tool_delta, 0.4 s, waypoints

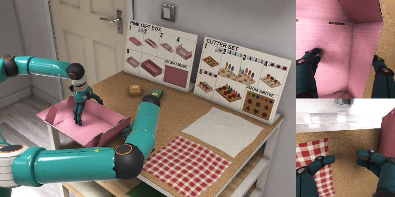R -44 845 1002, -23 96 19, -73 -29 62, 47, tips 0 -32 129, 12 31 131, -12 32 131. L -263 863 1267, 14 98 16, 63 -21 75, 126, tips 0 72 146, 12 -72 146, -12 -72 147. Base. Camera 897, 0 53 85, 100 0 0

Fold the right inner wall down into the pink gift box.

R499499500500500500501t500500501i500500500m500500500 L500498507498501500452t500472505i500523505m500522505 B500500500
